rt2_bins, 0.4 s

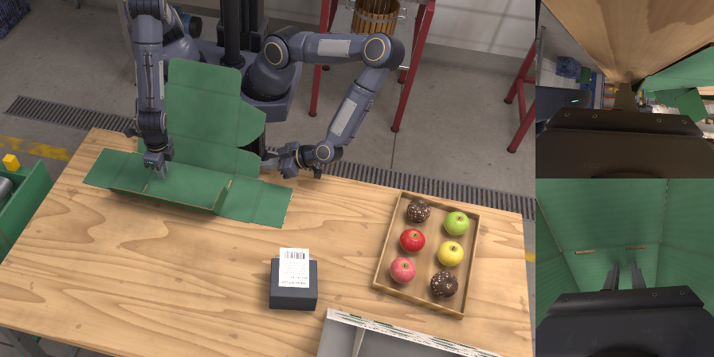R 430 -91 15, 0 0 -100, -100 1 0, 19. L 334 211 30, -1 -85 -53, 100 -1 0, 0. Base. Camera 1366 453 1246, -62 -14 -77, -24 97 2

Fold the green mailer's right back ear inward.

0 128 128 128 128 128 128 211 154 113 128 128 128 128 255 128 128 128
